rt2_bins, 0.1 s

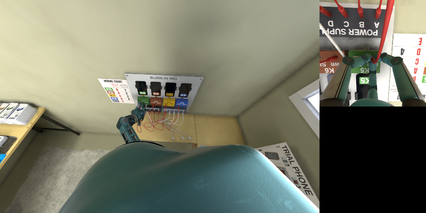R 566 -130 209, 81 -49 -32, 59 66 46, 4, tips 0 -11 151, 10 6 150, -7 4 148. Base. Head -30 57. Camera 85 -31 909, 47 -27 -84, -49 -87 0

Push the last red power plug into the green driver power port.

0 125 130 128 128 128 128 238 128 128 128 128 128 128 128 128 128 128 128 128 128 128
